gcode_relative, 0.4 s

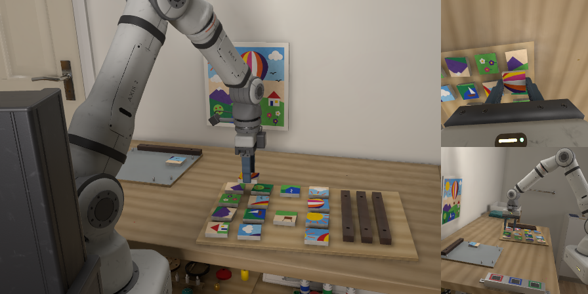R 486 -276 62, -1 -1 -100, 99 -15 0, 47. Base. Camera -669 -313 561, 94 9 -34, 8 -100 -4

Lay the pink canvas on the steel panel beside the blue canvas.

G91 G1 X66.4 Y84.2 Z1.9 A0.1 B-0.1 C-1.8 S41.4
